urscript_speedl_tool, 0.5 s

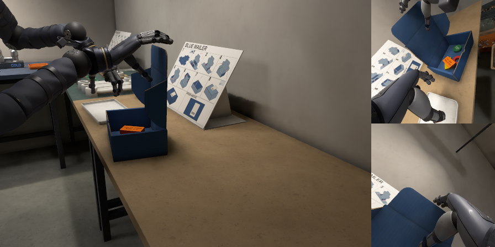R -79 115 844, 82 47 32, 44 -88 17, 96, tips 15 -13 123, 21 106 124, 4 107 125, -13 107 122, -28 105 102. L -283 247 1000, 0 100 0, -96 0 29, 78, tips 15 0 124, 24 -93 125, 7 -93 126, -10 -41 66, -21 -39 60. Base. Camera 1170, 0 34 94, 100 -1 0

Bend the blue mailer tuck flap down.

speedl(in_tool([0.005, -0.070, -0.023, -0.09, -0.01, 0.01]), a=5) # right
rq_move(0) # right
set_thumb([0.000, 0.000, 0.000]) # right
set_index([0.000, 0.000, 0.000]) # right
set_middle([0.000, 0.000, 0.000]) # right
set_ring([0.000, 0.000, 0.000]) # right
set_little([0.000, 0.000, 0.000]) # right
speedl(in_tool([-0.049, -0.026, -0.042, 0.47, 0.11, 0.38]), a=5) # left
rq_move(138) # left
set_thumb([0.000, -0.035, 0.000]) # left
set_index([0.000, 0.032, 0.000]) # left
set_middle([0.000, 0.034, 0.000]) # left
set_ring([0.000, 0.000, 0.000]) # left
set_little([0.000, 0.000, 0.000]) # left
set_base([0.000, 0.000, 0.000])
